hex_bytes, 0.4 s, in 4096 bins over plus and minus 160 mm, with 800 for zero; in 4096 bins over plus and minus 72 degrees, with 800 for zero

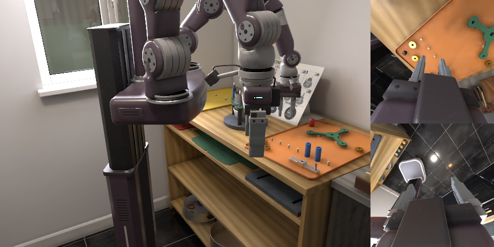R 132 273 590, 0 100 0, -12 0 -99, 94. L 390 430 1177, 0 100 1, 97 0 -25, 35. Base. Camera 572, -2 36 93, 100 5 0

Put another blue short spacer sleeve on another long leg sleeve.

800800800800800800000499AB69B38027FA705A04800800800
